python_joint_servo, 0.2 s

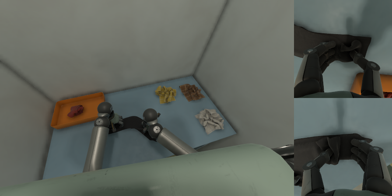R joints 0 11 -43 108 33 -103 149, 370 -68 825, 1 -1 -100, -73 -68 0, 49, tips 0 -37 145, 23 30 147, 0 30 147, -23 29 147. L joints -1 -1 -8 103 -3 -102 -69, 447 167 824, 0 -1 -100, -17 99 -1, 40, tips 0 28 145, 23 -27 146, 0 -30 147, -23 -28 147. Torso joints 848. Base. Head -9 54. Camera 125 -11 1565, 58 -9 -81, -15 -99 0
right.servo_j([-0.003, 0.186, -0.758, 1.892, 0.573, -1.796, 2.593])
right.gripper.move(0.049)
right.move_thumb(0.000, -0.037, 0.145)
right.move_index(0.023, 0.030, 0.147)
right.move_middle(0.000, 0.030, 0.147)
right.move_ring(-0.023, 0.029, 0.147)
left.servo_j([-0.026, -0.021, -0.141, 1.797, -0.056, -1.773, -1.207])
left.gripper.move(0.040)
left.move_thumb(0.000, 0.028, 0.145)
left.move_index(0.023, -0.027, 0.146)
left.move_middle(0.000, -0.030, 0.147)
left.move_ring(-0.023, -0.028, 0.147)
torso.move(0.848)
base.move(0.000, 0.000, 0.000)
head.move(-0.152, 0.948)

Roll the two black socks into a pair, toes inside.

right.servo_j([0.003, 0.191, -0.764, 1.903, 0.573, -1.810, 2.600])
right.gripper.move(0.065)
right.move_thumb(0.000, -0.046, 0.144)
right.move_index(0.023, 0.036, 0.147)
right.move_middle(0.000, 0.036, 0.147)
right.move_ring(-0.023, 0.036, 0.147)
left.servo_j([-0.025, -0.021, -0.142, 1.809, -0.056, -1.786, -1.206])
left.gripper.move(0.060)
left.move_thumb(0.000, 0.037, 0.145)
left.move_index(0.023, -0.036, 0.146)
left.move_middle(0.000, -0.039, 0.147)
left.move_ring(-0.023, -0.036, 0.147)
